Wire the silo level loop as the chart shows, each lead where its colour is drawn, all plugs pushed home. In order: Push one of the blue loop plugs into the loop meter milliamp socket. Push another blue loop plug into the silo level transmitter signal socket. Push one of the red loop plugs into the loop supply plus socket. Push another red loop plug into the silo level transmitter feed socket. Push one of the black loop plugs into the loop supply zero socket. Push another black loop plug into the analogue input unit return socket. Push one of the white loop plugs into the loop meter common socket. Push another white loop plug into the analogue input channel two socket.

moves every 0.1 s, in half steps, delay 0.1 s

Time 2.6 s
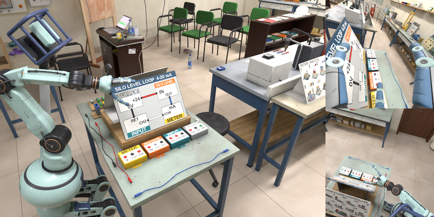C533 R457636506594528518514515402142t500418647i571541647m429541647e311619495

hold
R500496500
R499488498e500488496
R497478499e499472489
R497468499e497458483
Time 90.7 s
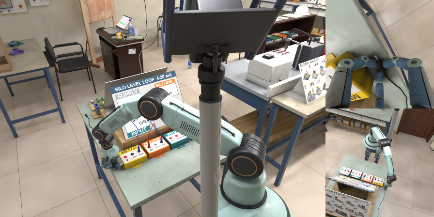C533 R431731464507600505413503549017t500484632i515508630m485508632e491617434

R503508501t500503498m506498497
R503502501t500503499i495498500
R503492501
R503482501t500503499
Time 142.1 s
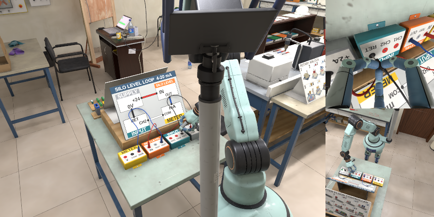C533 R524711516445583510417444508009t500489632i511506633m487505633e560585464

R495508503
R498506501
R503504501499500498500
hold
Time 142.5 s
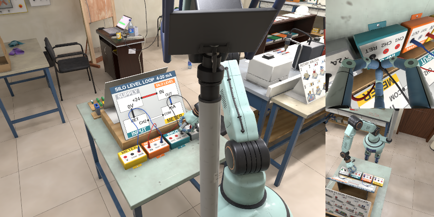C533 R523713516445583510417445508009t500489632i512506633m487505633e559586465

R500502500t500502498i494497496m506498496
hold
hold
hold
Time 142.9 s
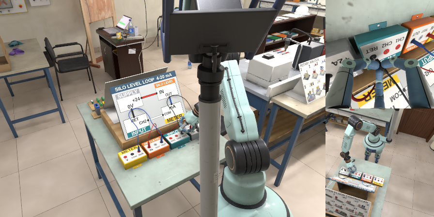C533 R523713516446584510417445508008t500490631i512506633m488505632e559586465

R504502500501500497500i493498496
R504504500501500493500t500501499i491497494m508497495
R506506499499500489500t500502499i491496494
R506508499498500488500
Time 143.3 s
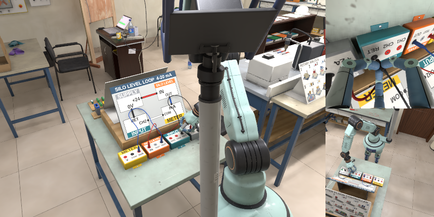C533 R524713516448585510415447508008t500491630i512505632m488505632e559586465

R504508500497500486500m509497495
R502508499497500483500
R500510500t500502500
R500510500500500496500
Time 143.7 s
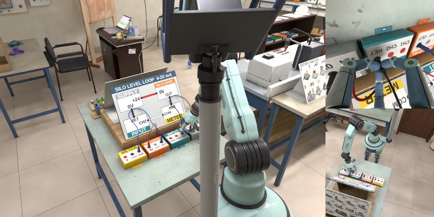C533 R525714516458590508410457509007t500492630i512505632m488505632e557585464

Rt500502499i490496494
Rm509496495
hold
hold
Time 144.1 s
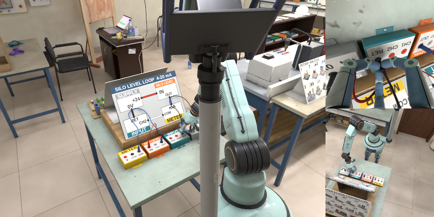C533 R526715516459591508410458509007t500492630i512505632m488505632e556585464

R500504500498500497500t500501499i491497495m509497495
R500502500499500494500t500497501i496499498m504500498
R500502500498500492500t500493503i501502500m499502500
R500500500497500490500t500491503i503504501m498503501
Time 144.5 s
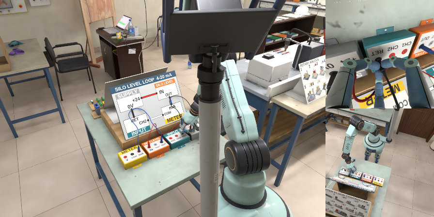C533 R526715516461592508409461509007t500491630i512505632m488505632e556585463

R498494501497498486500i503504500m497504500
R496488500495498480500i503503500m498503500
R495484498494500473500i501501500
R496480500494500469500t500506500i496497500m504498500
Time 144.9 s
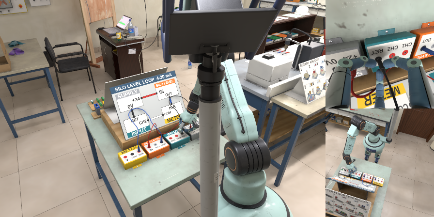C533 R525713516473596505404472509018t500483633i515509633m485509632e553584462

R497482502494498469500t500506500i496497500m504497500
R498486501495498475500i496497500
R500492500497500486500t500505500i495497500m504497500
Rt500505500m504498500
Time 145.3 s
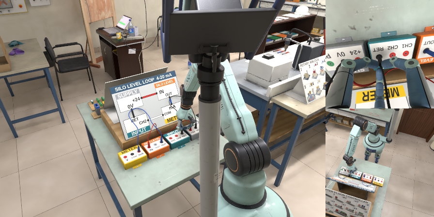C533 R525710516492600501401492509009t500489633i511506633m489507632e548583459

R500502500499500498500t500505500i495498500m504498500
R500504500t500505500i500500499m501500500
R500510500t500505500
R500514500t500501499i498499498m502499499
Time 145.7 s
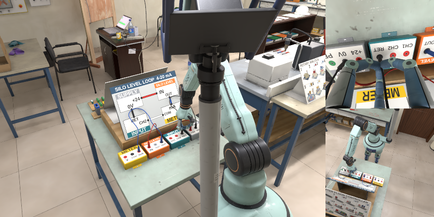C533 R525710516493600500401493509002t500494633i509505633m490505633e547583459

R500516500t500506494i488494492m511494492
R499518498t500512489i479488483m519488483
R499520498t500517485i474486476m525486477
R500522500
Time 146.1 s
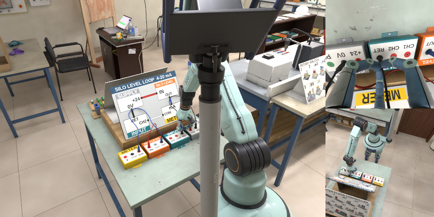C533 R525711516493600501401493509002t500495632i510505632m490506632e547584460

R500518500
hold
hold
R499512498t500514487i477488479m522487480
R500508500t500502494i488495490m511494490
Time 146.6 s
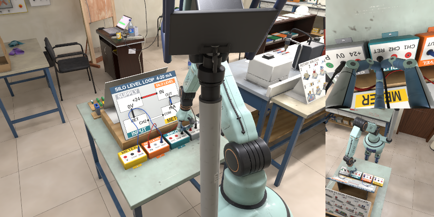C533 R525712516493600501401493509002t500495632i510505633m490506632e547585461

R500504500t500487501i504504498m496503498
R501502502t500483501i510507500m490506500
R501498502t500481502i512509501m489508501
R502494499t500490501i509506502
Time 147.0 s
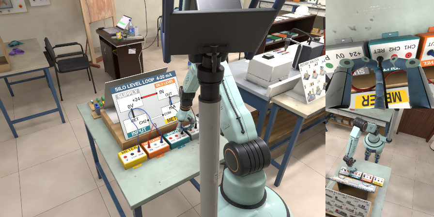C533 R525712516493600500401493509018t500483632i515508631m485508631e547585461

R507486496501500502500t500497500i503502501m497502501
R515476494501500506500
R532466487500500509500
R547456478500500509500
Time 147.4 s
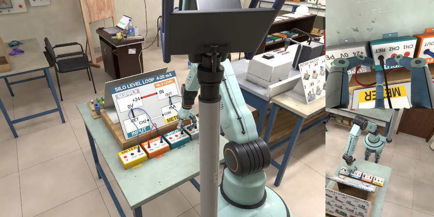C533 R527709516491600501401491509031t500476633i520512633m480512632e548582459

R551440476501500511500
R547426481501500513500t500504500i497498500m503498500
R541420491501502513500t500505498i494497497m506497497
R539422504500502512500t500503500i497499500m503499500
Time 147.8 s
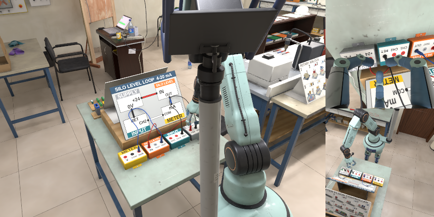C533 R538694511481598502402481509027t500479632i519511633m481511632e557572450

R550446527497502504500t500505497i492496495m508496495
R562470550498504497500t500498501i501500501m499501501
R573488565497506495500t500503498i495497497m505497497
R576496570499506494500t500498502i504502503m496502503
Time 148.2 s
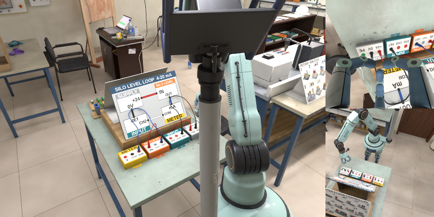C533 R548684517479598502403479511016t500482631i513508630m487508630e563569446

R577502576500508491500
R570508580499508489500
R551526584499508489500
R531544588498510488500
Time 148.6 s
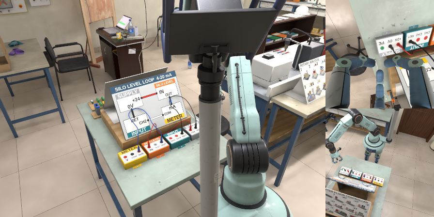C533 R566684535486599501403486518023t500481632i517510632m483510632e569577457

R499560581500510488500
R472572573501508490500
R457578563500508491500
R450580558500508491500
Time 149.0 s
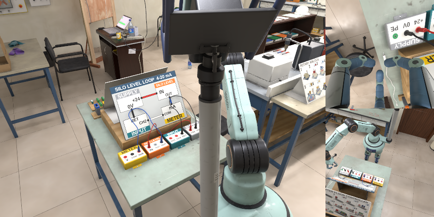C533 R567696551492600500403493524023t500481633i517510633m483510632e568595472

R450576553501506490500
R454566549502504492500
R465550536503504496500
R478532522501504497500
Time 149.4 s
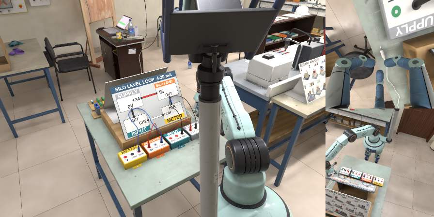C533 R556713563500600499404500529023t500481633i517510633m483510632e562616482

R489514509
hold
hold
hold
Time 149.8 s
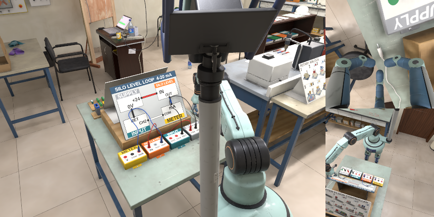C533 R554716565500600499405501530023t500481633i517510633m483510632e561623484

hold
R500506496501498502500
R499516489
R500528488502498499500
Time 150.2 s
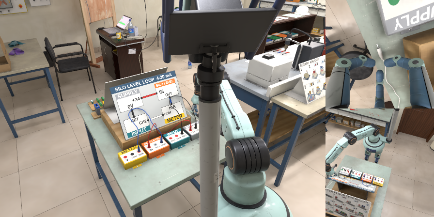C533 R554717564500600500404500529023t500481633i517510633m483510632e561622484

R500538491502498499500
R499542494
R500542496
R500536500
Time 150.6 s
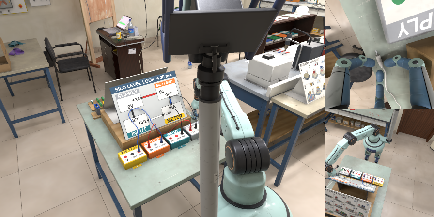C533 R554725563500600501404500528023t500481633i517510633m483510632e560623485

R500532500
R500522500
R501522497
Rt500506500i496497500m496502504
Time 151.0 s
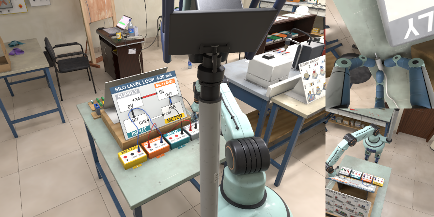C533 R554730563500600501404499529022t500481633i517510633m485509628e560627485

hold
Ri496497500m495503506
Rt500499500i495498500m494503506
Ri495498500m494502506
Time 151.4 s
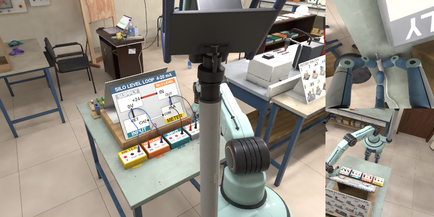C533 R554730563500600502404499529016t500485633i513507633m485510627e560627485

Rt500500499i499500500
Rt500503498i498499498m497501505
Rt500506497i496498496m500500504
Rt500507497i494496495m501499503
Rt500506497m501498503
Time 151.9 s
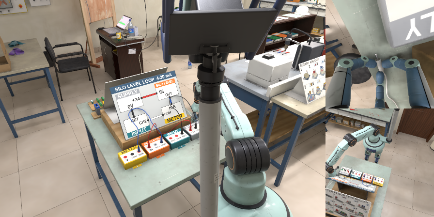C533 R554730563500600502404499528016t500484632i512507633m485510626e560627485

R500510496
R500506496
R500498496
R500486496
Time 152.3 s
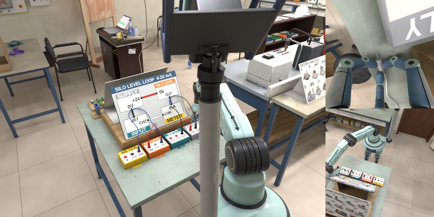C533 R554730563500600502404499528014t500486632i511507632m485509626e560627485

R501482497
R500482500m503499499
R500486500
hold
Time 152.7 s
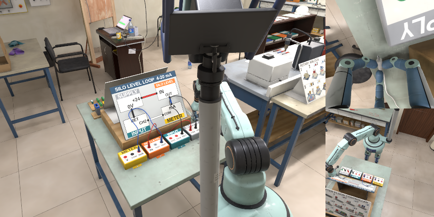C533 R554727563500600501404500529013t500487632i511507632m485508629e560625485

Rt500503498i495495496m504500498
hold
hold
R505494493
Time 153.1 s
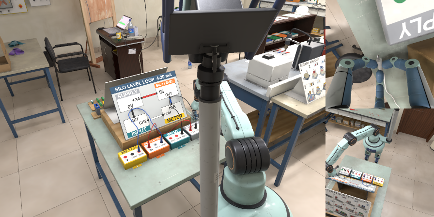C533 R554726563500600501404500529013t500487632i511507632m485509629e560624485

R513486482
R524474461498500501500
R536468441t500503499i495495496m504499497
R545474424498502501500
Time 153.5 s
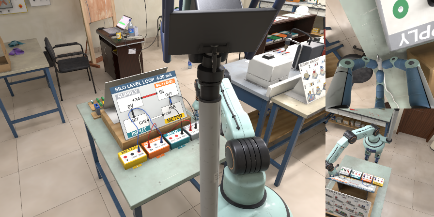C533 R557723558500600500404500528013t500486632i511507632m486509629e561617483

R551488414497502499500i497493497
R552494413499504498500
R551498412499504498500
R550500413498504501500
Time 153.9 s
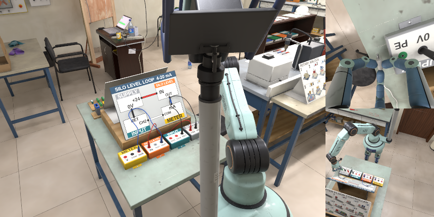C533 R567720541500600500405500530013t500486633i511506632m487509628e566599475

R546504415498504501500t500506497i494495495m499498502
R544510418497506499500
R536514425t500505498i495495496m498499503
R528520432499504498500t500503499i496494497m499501502
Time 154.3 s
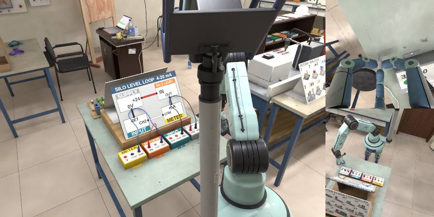C533 R578721522499600500406499534011t500487632i511507633m488507628e571589469

R526526435i497494497
R521528443498502501500
R518530451498502501500m500501500
R511528471
